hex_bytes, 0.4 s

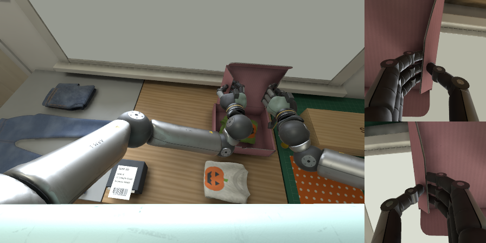R 368 488 457, 17 25 95, -99 0 17, 0, tips 0 -10 144, 23 8 146, 0 7 145, -23 5 145. L 190 491 479, 8 26 96, -100 1 8, 1, tips 0 10 144, 23 -9 146, 0 -8 145, -23 -6 145. Base. Head 0 57. Camera 702, 0 84 54, 100 0 0

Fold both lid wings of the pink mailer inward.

80B7B47D37AE80D7EEFDB8007AA82080086782D80082680C80082080680E83C7DB849800819FC880085C8208007A08278007D380D8007EB7FF800800800800800
